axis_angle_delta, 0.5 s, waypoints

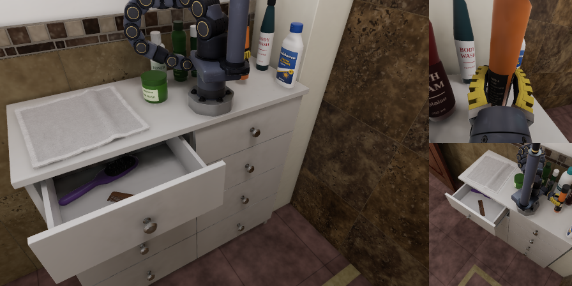R -163 -120 317, -99 -3 15, -3 100 1, 38. Camera 258 833 705, -25 -74 -63, -96 29 3

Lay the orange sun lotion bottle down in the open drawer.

position: 3.4 -0.8 0.5; rotation: 0.12 -0.99 -0.02 1.8; gripper: 0.0
